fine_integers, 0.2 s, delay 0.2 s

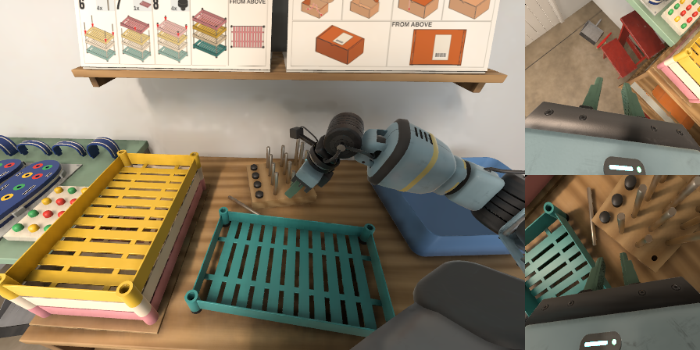R 548 -303 109, 36 24 -90, 54 -84 -1, 28. L 368 493 232, 61 5 -79, 8 -100 0, 35. Base. Head -27 40. Camera 208 -39 513, 68 -35 -64, -45 -89 0
54770,-30279,10948,-28180,-8230,-6387,2779,36817,49341,23165,-29505,-1175,-9994,3507,0,0,0,-4706,6991

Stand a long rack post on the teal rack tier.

60173,-24235,9566,-29697,-8022,-2764,2779,36814,49348,23139,-29514,-1170,-10005,3507,3,9,0,-4691,7009
